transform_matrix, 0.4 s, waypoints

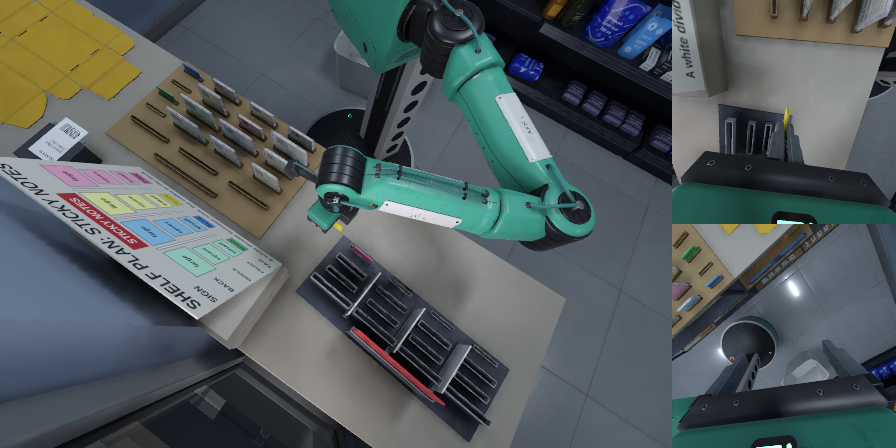R 377 -440 340, 0 1 -100, 0 -100 -1, 110. L 438 416 143, 0 -1 -100, -94 -33 0, 2. Base. Camera 591 595 795, -23 -24 -94, -86 51 8
right matrix: 1.000 0.001 -0.002 0.377 0.001 -1.000 0.006 -0.440 -0.002 -0.006 -1.000 0.340; gripper: 0.110
left matrix: 0.334 -0.942 -0.001 0.438 -0.942 -0.334 -0.009 0.416 0.008 0.004 -1.000 0.143; gripper: 0.002
base: 0.000 0.000 0.000

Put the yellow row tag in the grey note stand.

left matrix: 0.335 -0.942 -0.002 0.379 -0.942 -0.335 -0.005 0.553 0.004 0.003 -1.000 0.138; gripper: 0.000
